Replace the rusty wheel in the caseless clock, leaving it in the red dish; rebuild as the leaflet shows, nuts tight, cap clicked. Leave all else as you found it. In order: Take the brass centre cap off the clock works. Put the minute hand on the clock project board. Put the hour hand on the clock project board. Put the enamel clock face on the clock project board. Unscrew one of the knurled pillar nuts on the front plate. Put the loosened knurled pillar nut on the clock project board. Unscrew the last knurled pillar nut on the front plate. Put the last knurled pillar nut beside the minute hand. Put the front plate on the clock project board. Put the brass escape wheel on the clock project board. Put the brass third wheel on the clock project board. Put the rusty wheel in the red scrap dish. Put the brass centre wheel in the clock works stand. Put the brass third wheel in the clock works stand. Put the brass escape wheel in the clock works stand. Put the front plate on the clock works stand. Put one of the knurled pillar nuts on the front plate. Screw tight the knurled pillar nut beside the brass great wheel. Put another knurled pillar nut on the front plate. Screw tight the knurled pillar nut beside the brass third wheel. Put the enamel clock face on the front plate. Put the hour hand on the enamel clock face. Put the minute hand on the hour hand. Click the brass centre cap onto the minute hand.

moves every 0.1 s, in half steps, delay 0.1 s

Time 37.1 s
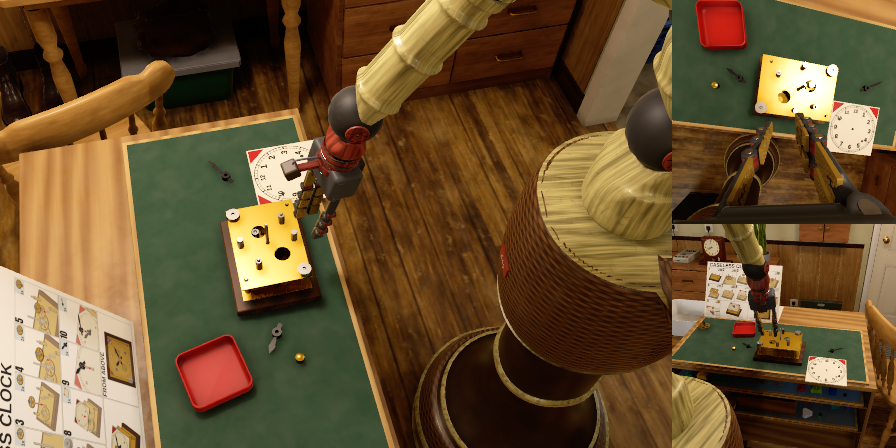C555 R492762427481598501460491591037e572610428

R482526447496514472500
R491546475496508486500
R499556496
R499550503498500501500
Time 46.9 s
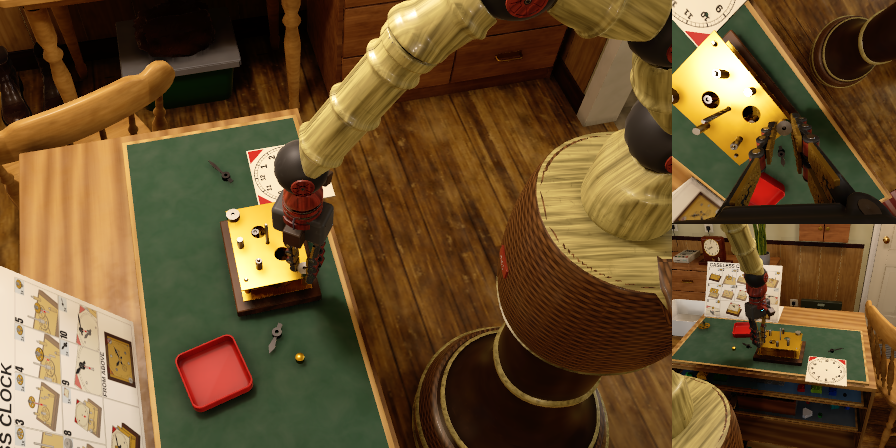C555 R489780417500600500596500473023e553626422

R502496503498378501500
R502496503498380501500
R501496502501380502510
R501496502501378502509
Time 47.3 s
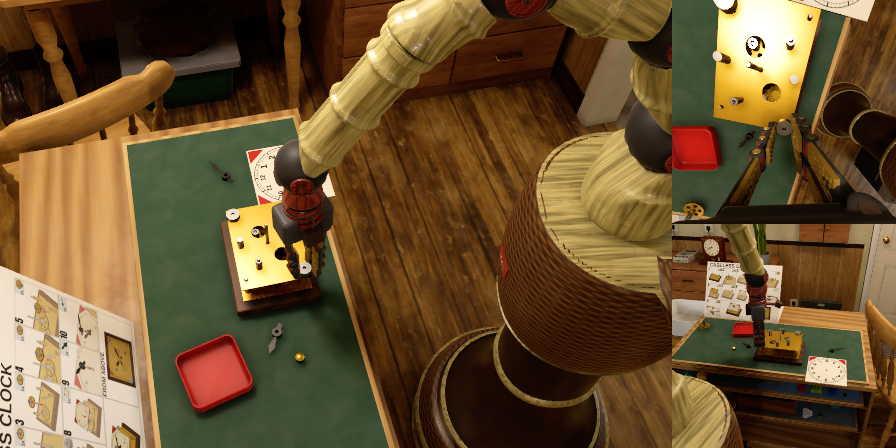C555 R489780417500600499582501558023e553626422

R501496502499386503500
R501496502498428501500
R501496502500472500500
hold
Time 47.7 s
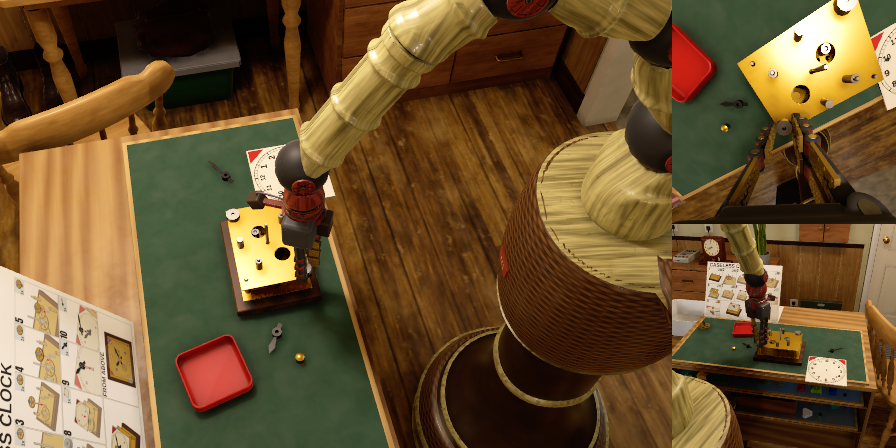C555 R489780417500600499521501598028e553626422

hold
hold
R502496503
hold
hold
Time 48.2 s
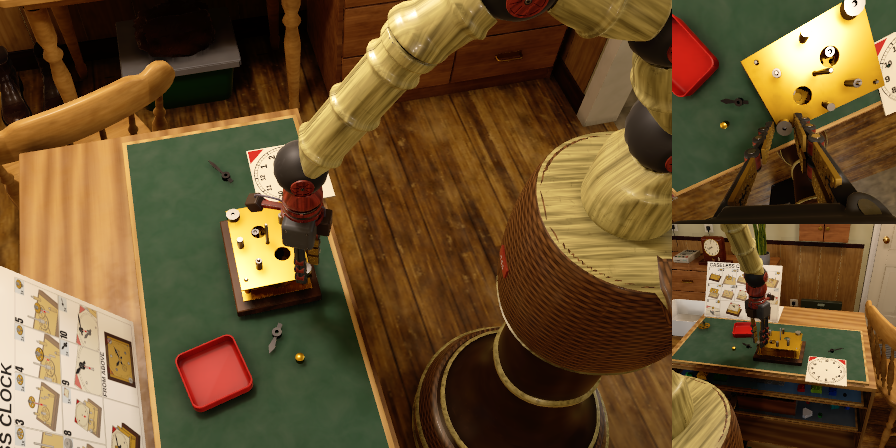C555 R489780417500600500518500598032e553626422

hold
R503496501500550500500
R503496501500600500500
R501496502500620500500
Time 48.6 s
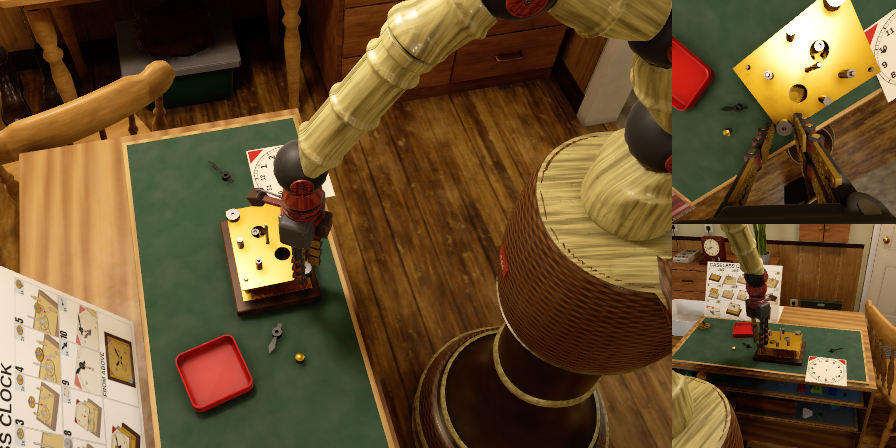C555 R489780416500600500541500591032e553626422

R502498503500620500500
R502498503500622500500
R502496503500622500500
R501496502500622500500
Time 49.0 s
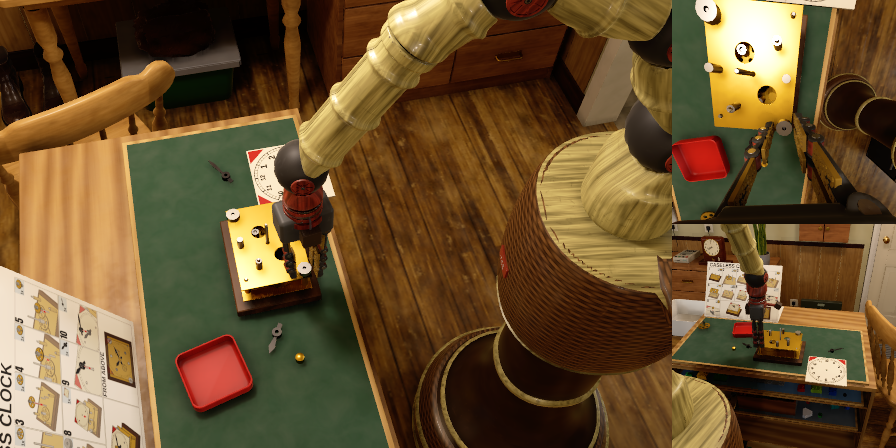C555 R489780417500600499597501525032e553626422

R501496502500620500500
R502498503500620500500
R502496503500622500500
R504496502499622498500
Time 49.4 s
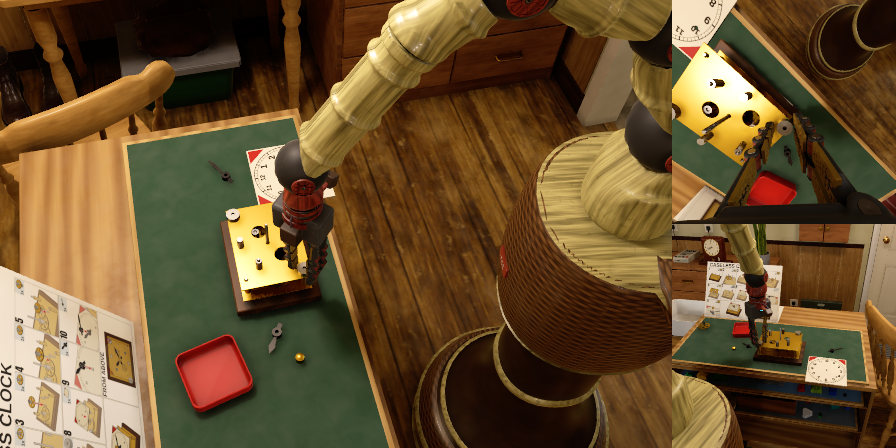C555 R489780417499600499580500441032e553626422

R504496502499620498500
R502498503500620500500
R501498502500622500500
R503496501500622500500
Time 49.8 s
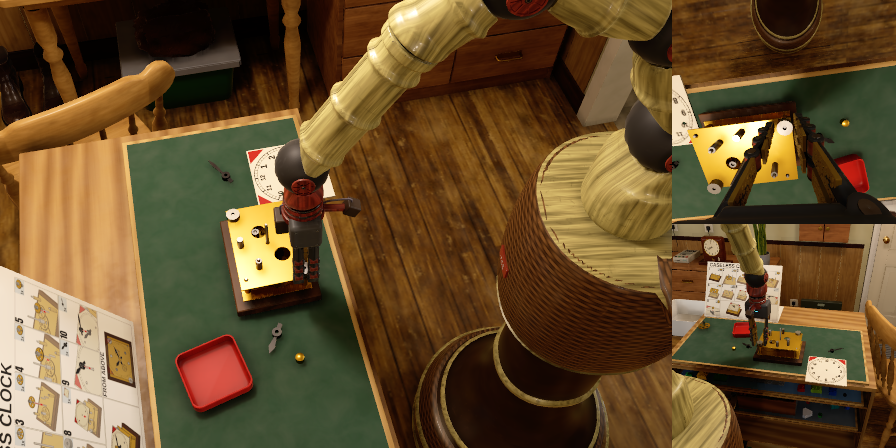C555 R489780417499600500505500400032e553626422

R504496502499622498500
R504496502499620498500
R502496503500620500500
R501496502500622500500
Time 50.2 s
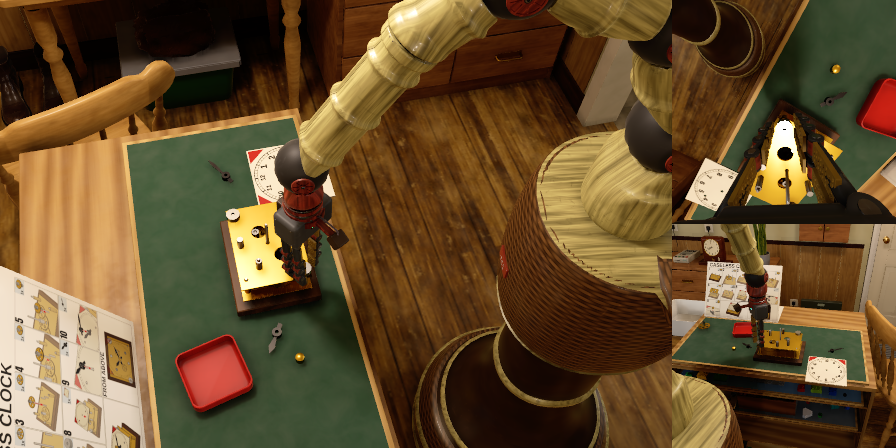C555 R489780417500600499425499434032e553626422

R503498501500622500500
R503498501500620500500
R503496501500620500500
R503496501500622500500
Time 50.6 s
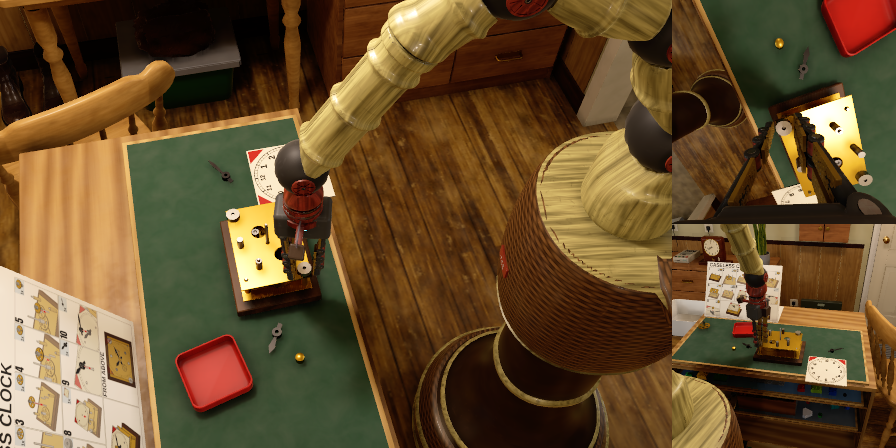C555 R489780417499600500401500517032e553626422

R503496501500622500484
R501498502500622500500
R501496502500604500500
R502496503500522500500
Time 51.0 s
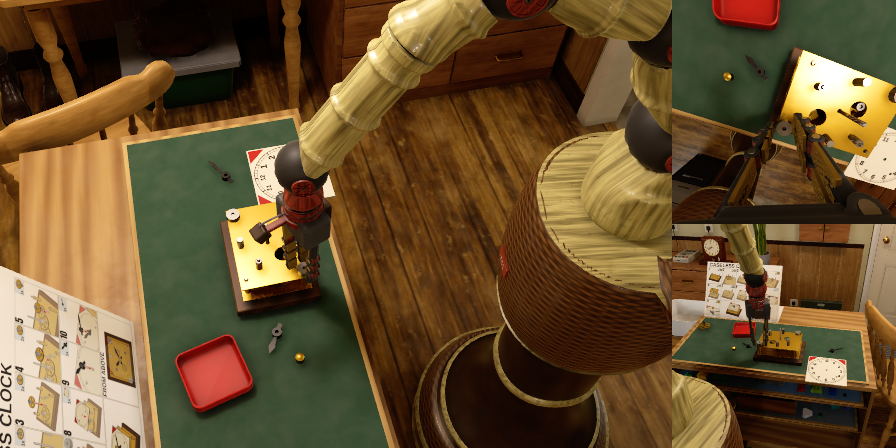C555 R489780417500600500450500587032e553626422

R504496502498432501500
R504498502498388501500
R504498502500380500500
R504496502500378500500
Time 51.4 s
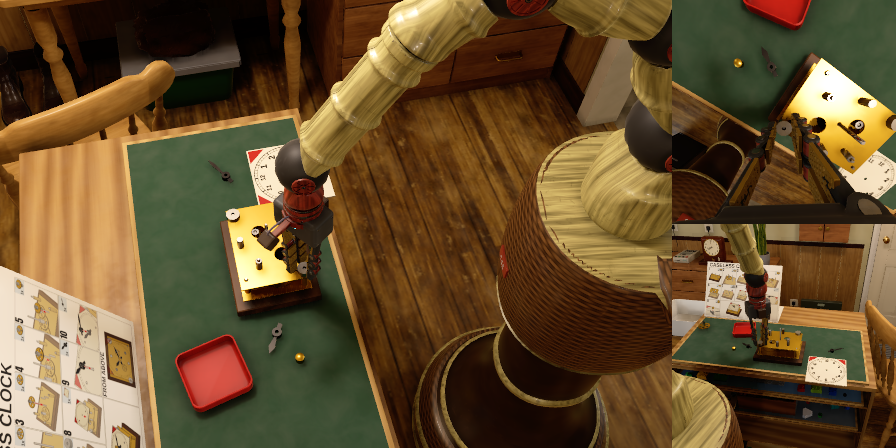C555 R489780417499600499417500556024e553626422

R504496502500378500500
R504496502500378500490
R502496503500378500500
R502496503498380501500
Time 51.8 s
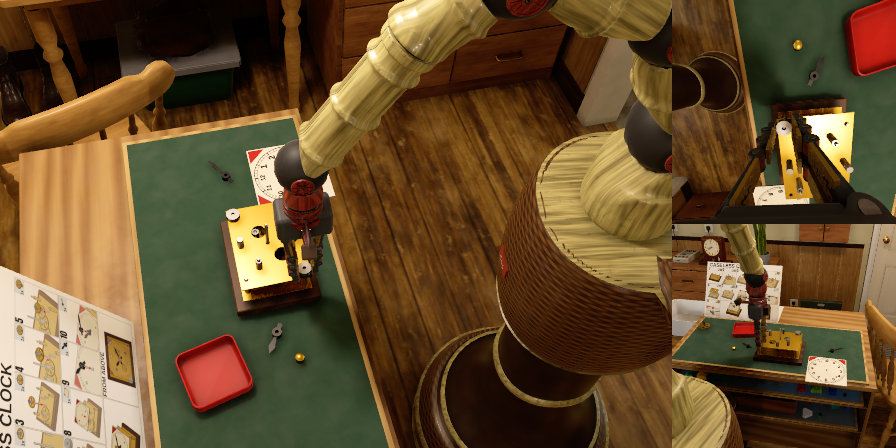C555 R489780417500600500405500470023e553626422

R502496503498380501500
R502496503501378502500
R502496503501378502500
R502496503500378500500
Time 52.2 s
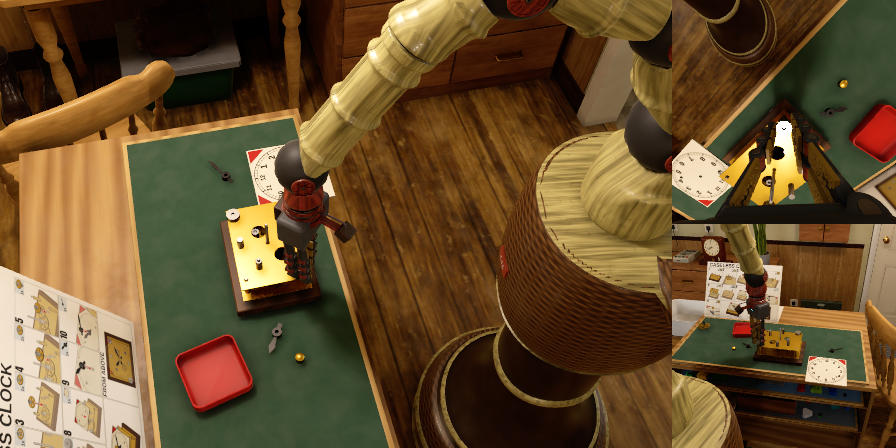C555 R489780417499600500463500407023e553626422

R502496503500378500500
R502496503500378500500
R502496503500380500500
R501496502500380500500
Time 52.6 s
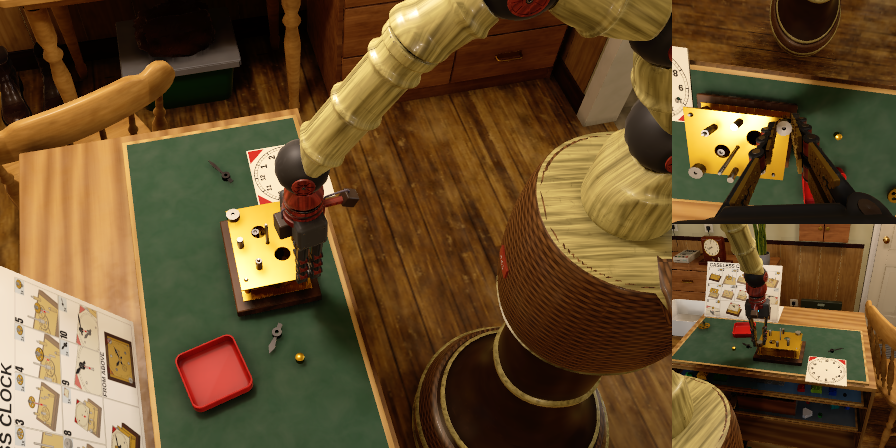C555 R489780417500600500549500413023e553626422

R501496502500378500500
R501496502498378501500
R501496502498378501500
R501496502501378502500
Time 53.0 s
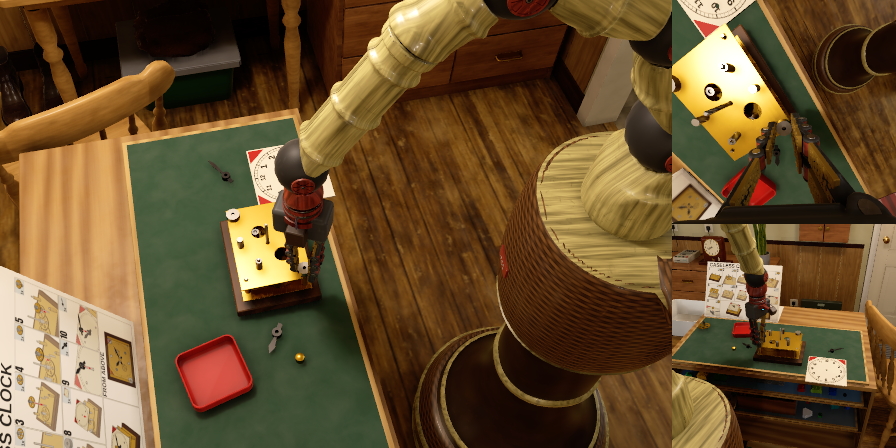C555 R489780417500600499599500484023e553626422

R501496502501378502500
R501496502498380501500
R501496502498380501510
R501496502499378503509
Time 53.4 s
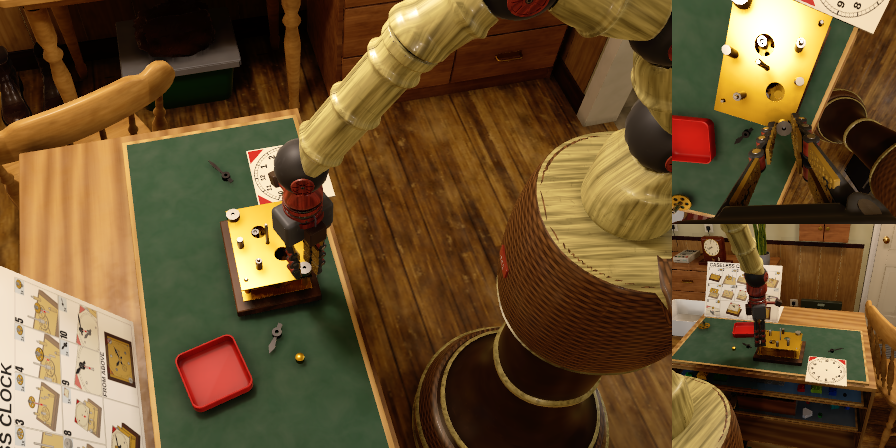C555 R489780417500600499575501566023e553626422

R501496502499394503500
R501496502500478500500
R501496502500568500500
R504498502500612500500
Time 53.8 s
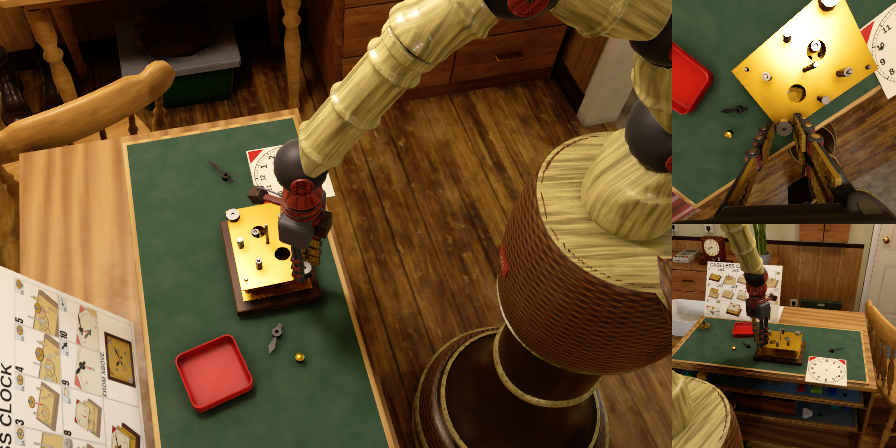C555 R488780417500600500542500591032e553626422

R504498502500620500500
R504496502500622500500
R501496502500622500500
R501496502500622500500
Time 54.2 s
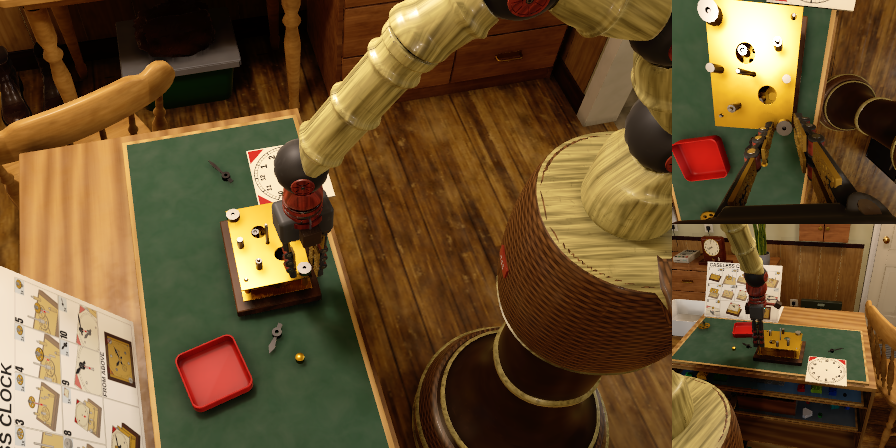C555 R489780417500600500597500525032e553626422

R502498503500622500500
R502498503500620500500
R502496503500620500500
R502496503500622500500
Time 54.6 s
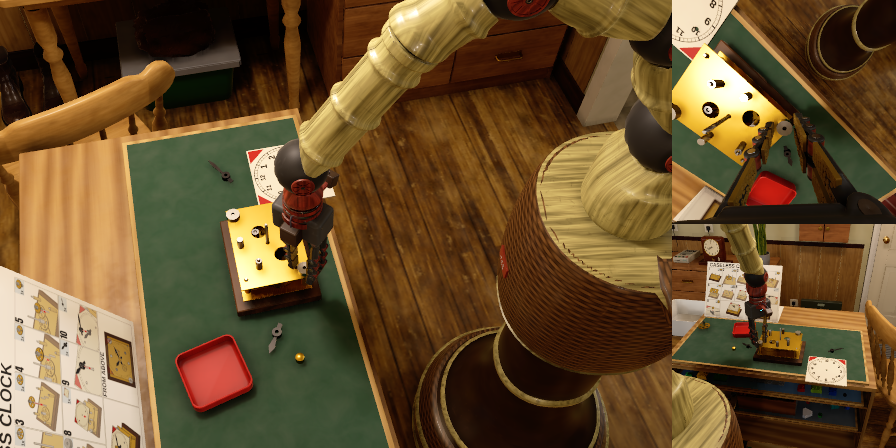C555 R489780417499600500581500441032e553626422

R504496502500622500500
R503498501500622500500
R503496501500620500500
R502496503500620500500
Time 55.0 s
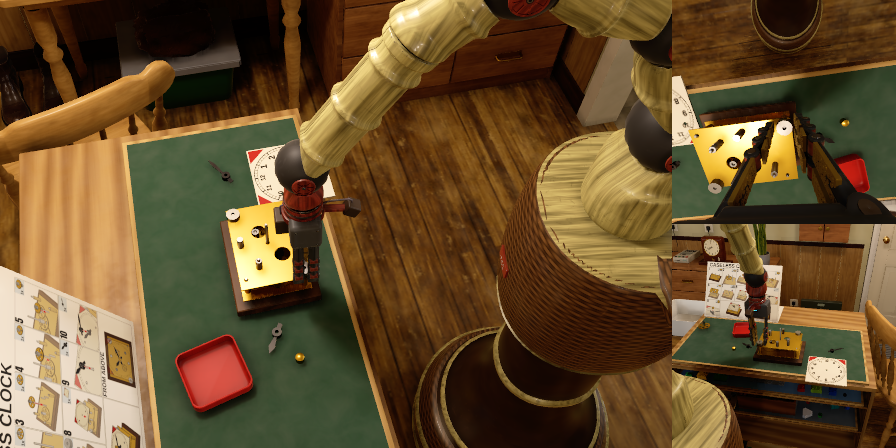C555 R489780417499600500504500400032e553626422

R502496503498622501500
R504498502498622501500
R503498501499620498500
R503496501499620498500
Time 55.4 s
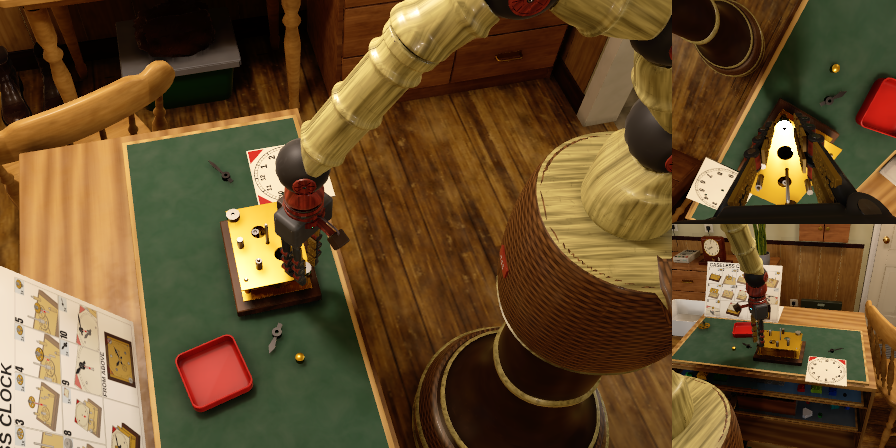C555 R489780417499600500425499434032e553626422

R501496502500622500500
R504496502500622500500
R503496501500620500500
R501496502500620500500
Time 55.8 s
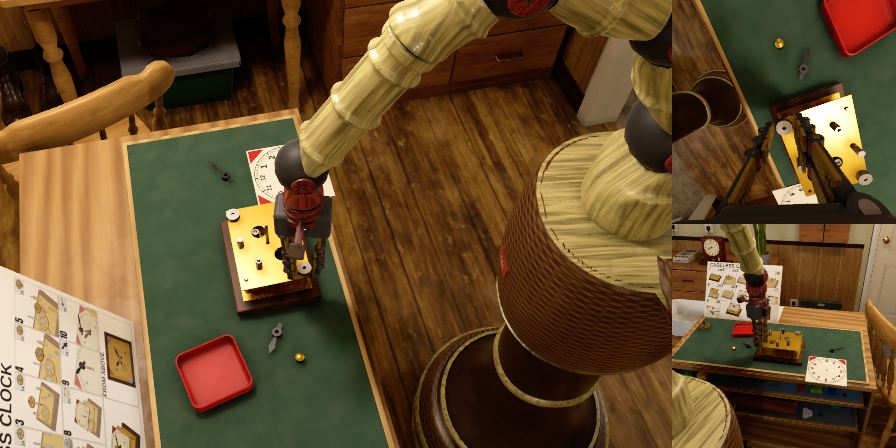C555 R489780417500600499401500517032e553626422

R501496502500622500484
R501498502500622500500
R503498501500614500500
R503496501500572500500
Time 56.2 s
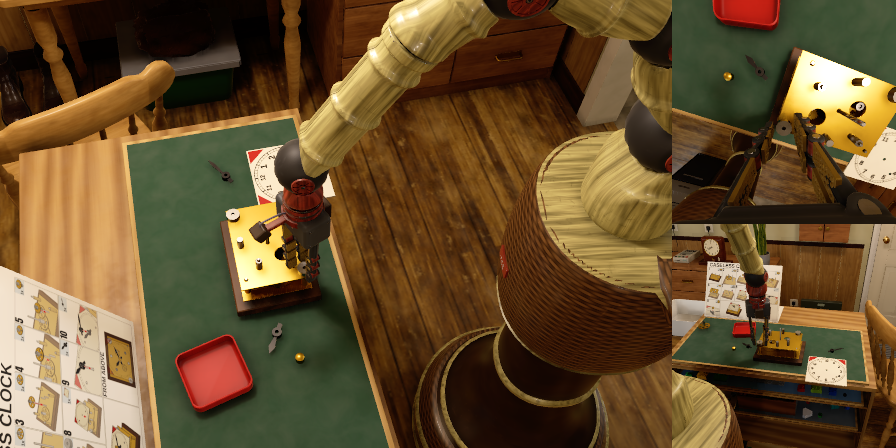C555 R489780417500600499451500587032e553626422

hold
hold
R501498502500500500500
hold
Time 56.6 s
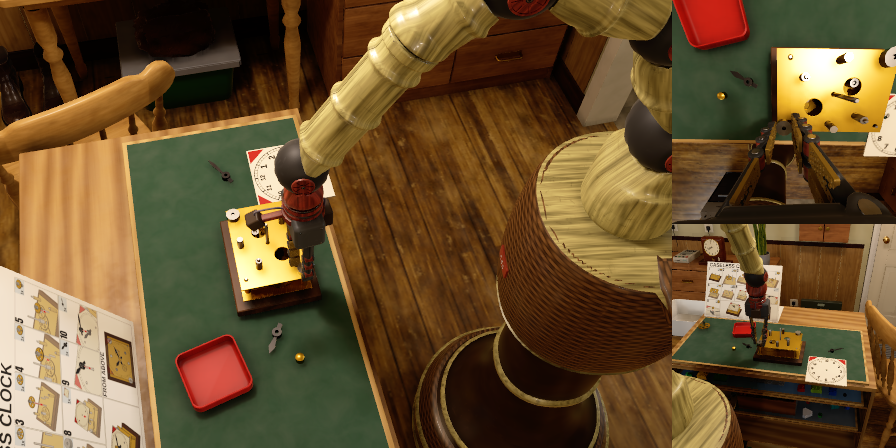C555 R489780417500600500470500595024e553626422

Re476492497
R501498502500500500490
hold
hold
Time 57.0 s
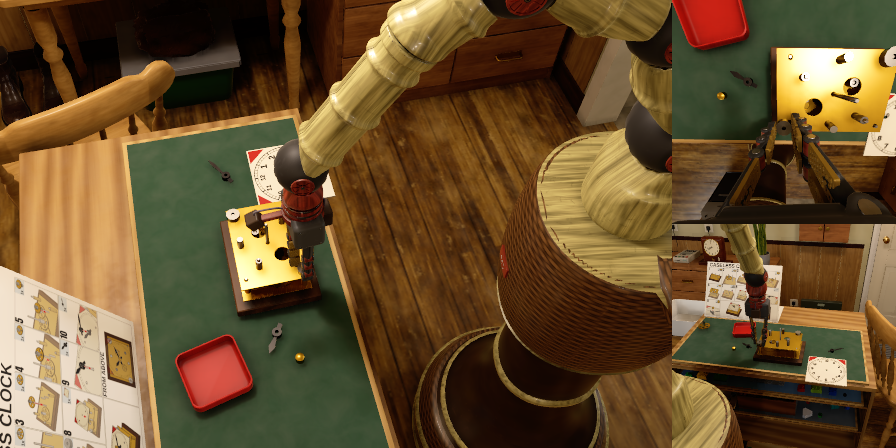C555 R489780417500600500470500596023e552625422

R503498501498450501500
R503496501498400501500
R504496502500380500500
R504496502498380501500
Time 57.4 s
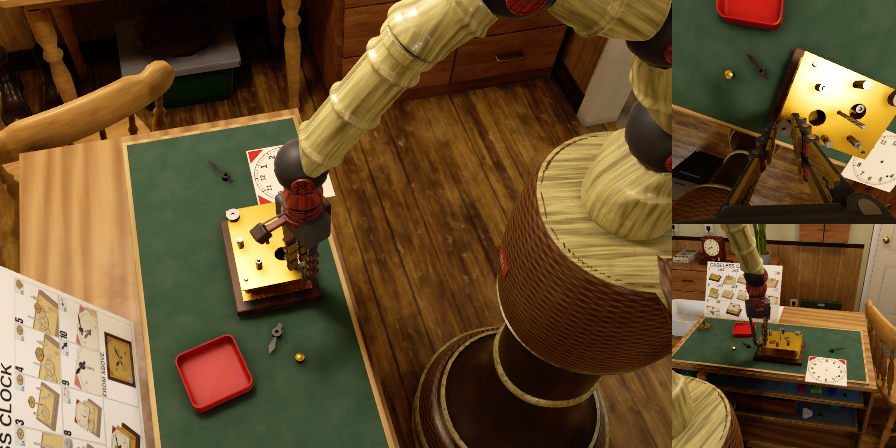C555 R489780417500600500431500572023e553625422

R504496502498380501500
R504496502500378500500
R504496502500378500500
R502496503498378501500
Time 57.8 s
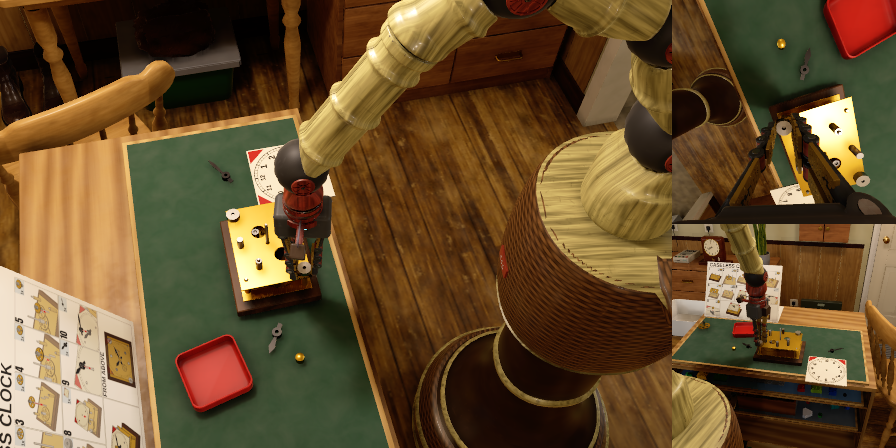C555 R489780417500600500400500492023e553625422

R502496503498378501500
R502496503500378500500
R502496503501380502500
R502496503499380503500
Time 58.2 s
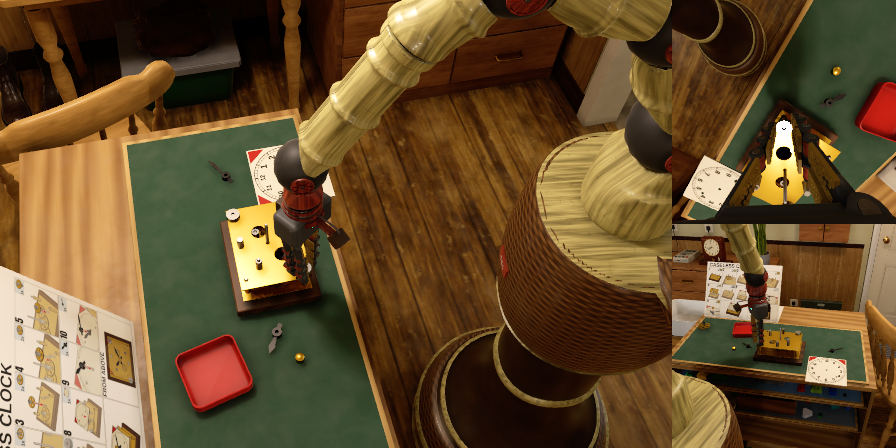C555 R489780417500600500444500417023e553625422

R502496503500378500500
R502496503500378500500
R502496503500378500500
R502496503500378500500
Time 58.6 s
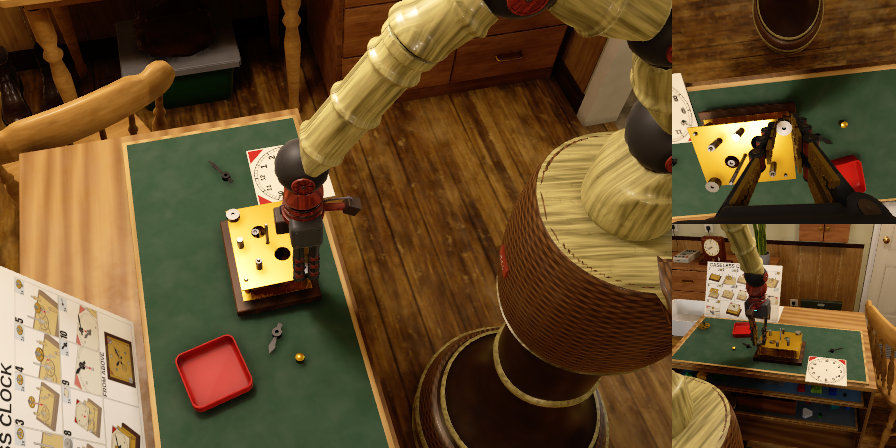C555 R489779417500600499529500404023e553625422

R502496503500378500500
R501496502498380501500
R501496502498380501500
R501496502501378502500
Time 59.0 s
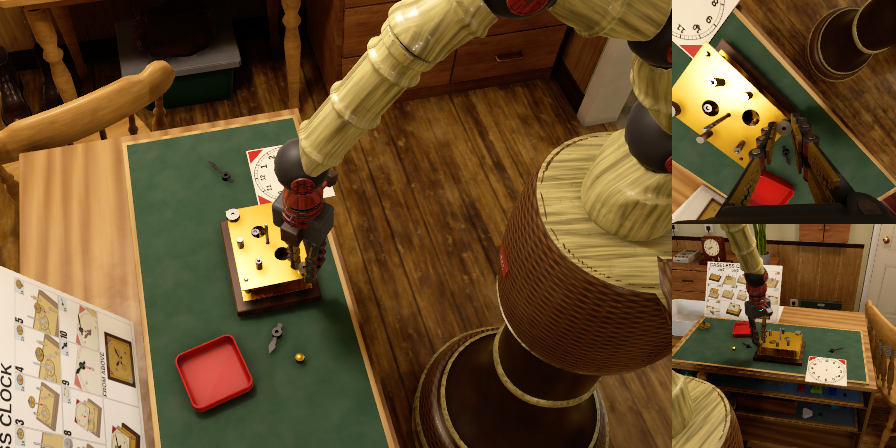C555 R489779417500600499592500462023e553625422

R501496502501378502500
R501496502500378500500
R501496502498378501500
R501496502498378501510
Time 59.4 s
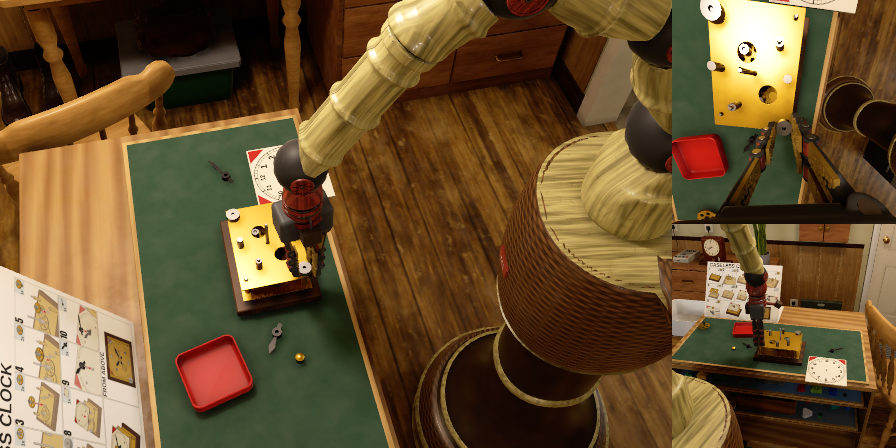C555 R489779417500600500587500549023e553625422

R501496502499380503509
R501496502499396503500
R501496502500478500500
R501496502500566500500
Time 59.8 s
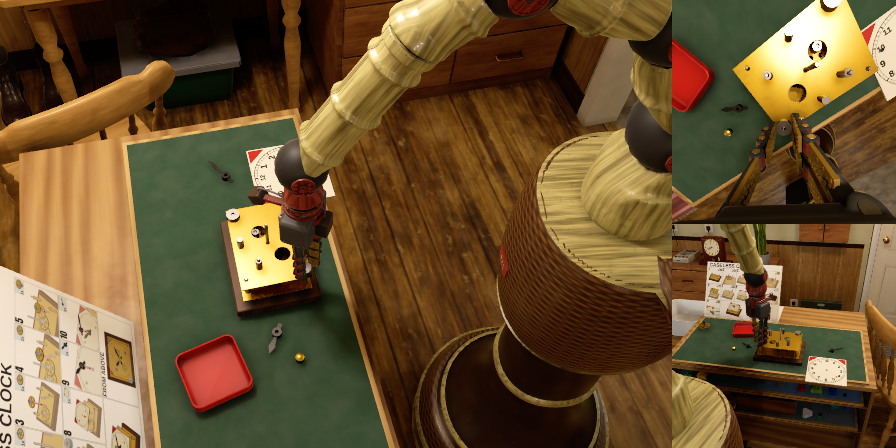C555 R489779417500600500530500596024e553625422

R504498502498612501500
R504498502498622501500
R502496503500622500500
R501496502500620500500
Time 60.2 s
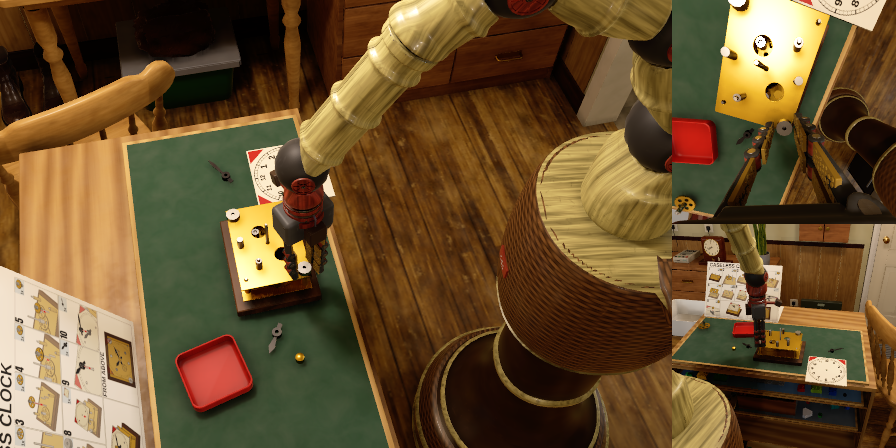C555 R489779417499600499589501546032e553625422

R501496502500620500500
R504496502499622498500
R502496503499622498500
R502498503500622500500
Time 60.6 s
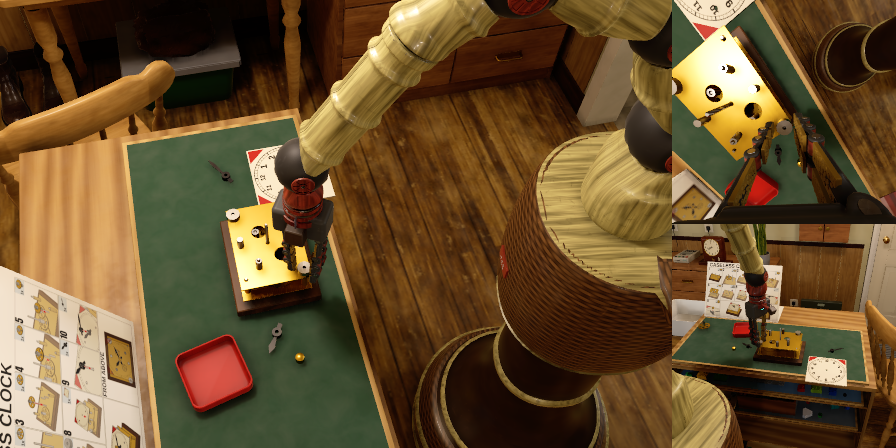C555 R489779417499600499592500460032e553625422

R502498503500620500500
R504496502500620500500
R504496502499622498500
R503496501499622498500
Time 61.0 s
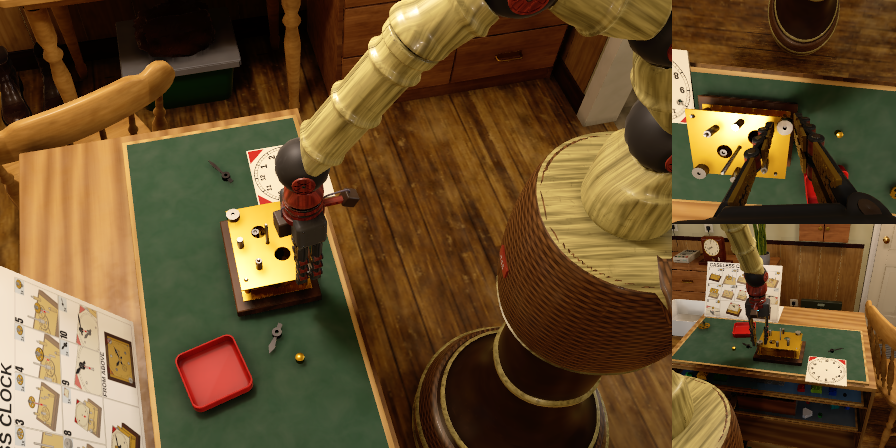C555 R489779417499600500527500404032e553625422

R502498503500622500500
R502498503500620500500
R504498502500620500500
R503496501500622500500
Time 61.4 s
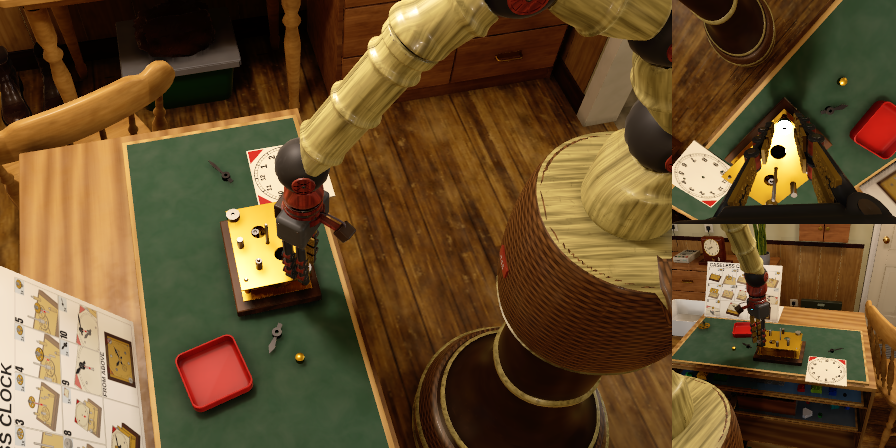C555 R489779417499600500442499419032e553625422

R503496501500622500500
R503496501499622498500
R503496501499620498500
R501496502500620500500
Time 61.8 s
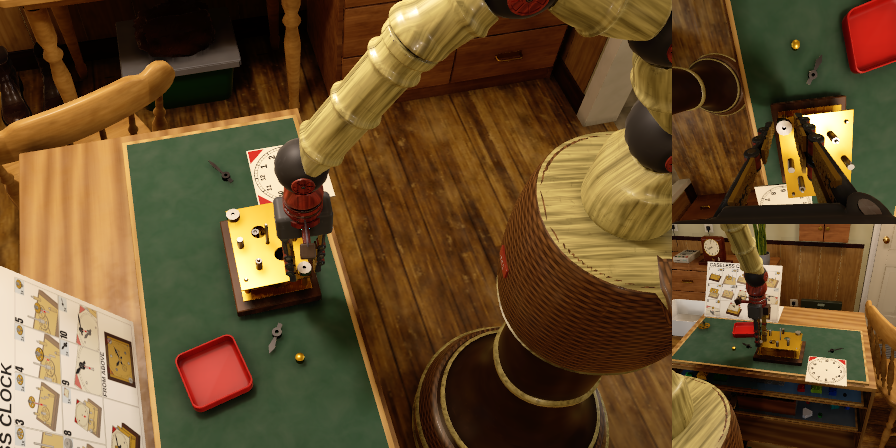C555 R489779417500600499400500495032e553625422

R501498502501622502500
R504498502500622500484
R504496502500620500500
R501496502500604500500
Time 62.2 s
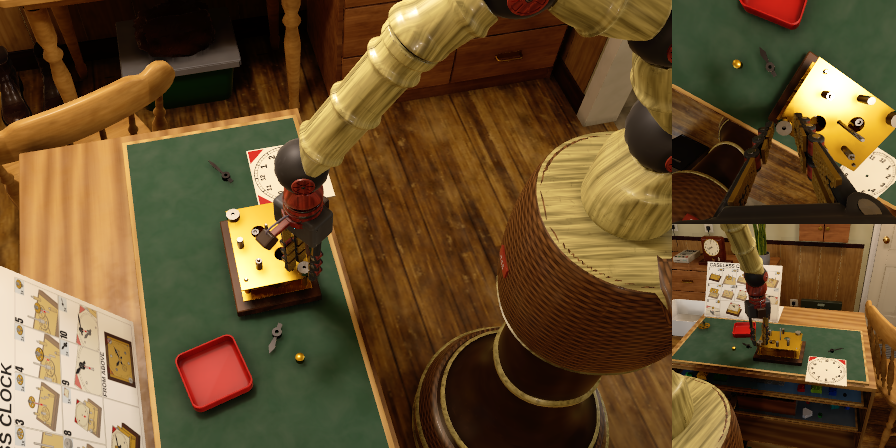C555 R489779417500600499433500574032e553625422

R501496502500522500500
R503498501500434500500
R504496502498388501500
R504498502498378501500
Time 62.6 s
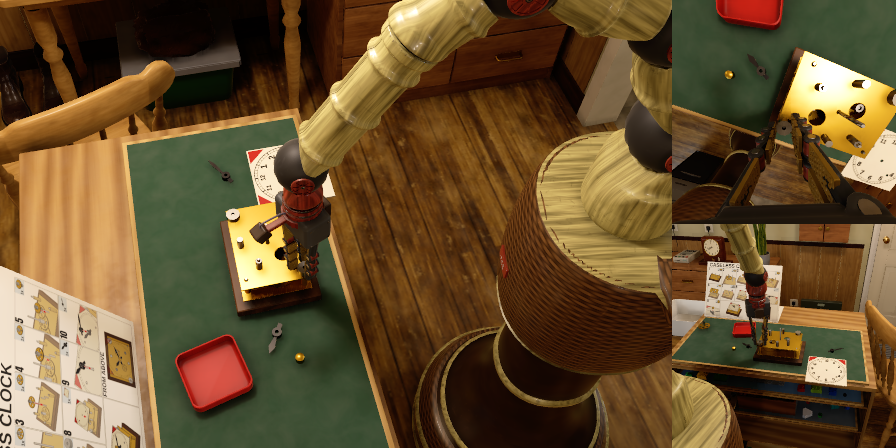C555 R489779417500600500431500573024e553625422

R504498502501378502500
R504498502501378502490
R502498503500378500500
R502498503500378500500
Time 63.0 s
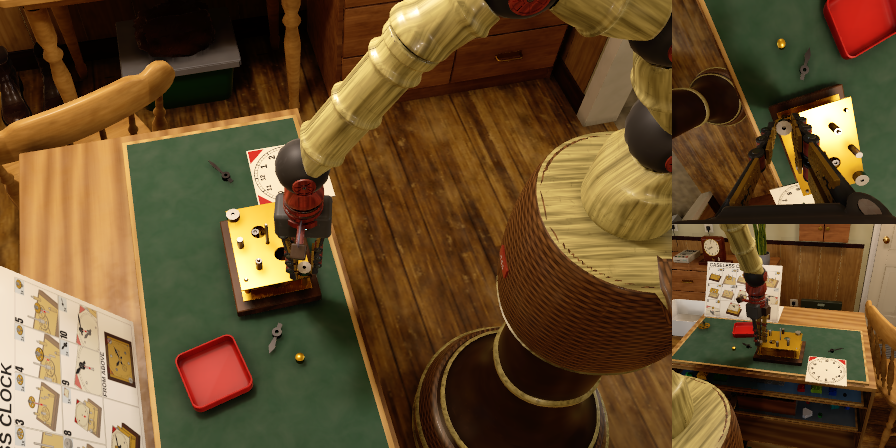C555 R489779417499600500400499492023e553625422

R502498503500380500500
R502498503500380500500
R502498503500378500500
R502498503500378500500
